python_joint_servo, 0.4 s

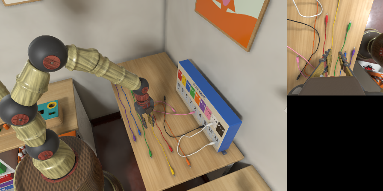R joints -1 3 32 105 -9 37 94, 523 -20 98, 6 -10 -99, -100 -7 -5, 24. Torso joints 72. Camera 242 -584 989, 29 62 -72, 88 -48 -6
arm.servo_j([-0.012, 0.055, 0.559, 1.829, -0.162, 0.644, 1.642])
arm.gripper.move(0.024)
torso.move(0.072)

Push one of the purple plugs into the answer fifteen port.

arm.servo_j([-0.042, -0.080, 0.627, 1.995, -0.194, 0.573, 1.974])
